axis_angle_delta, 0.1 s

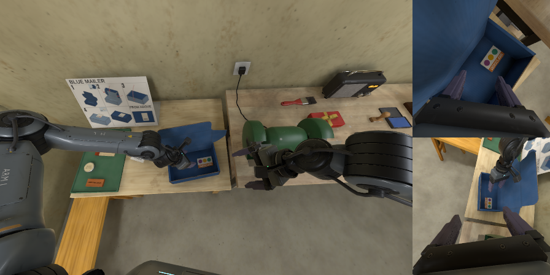R 340 -91 369, 1 52 -85, 80 51 32, 94. L 411 131 124, 28 -27 -92, -69 -72 0, 67. Base. Camera 220 10 831, 41 7 -91, 16 -99 0

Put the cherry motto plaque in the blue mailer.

right position: 0.0 0.0 0.0
left position: -1.6 4.5 -0.2; rotation: 0.00 0.00 1.00 13.7; gripper: 6.4
base: 0.0 0.0 0.0
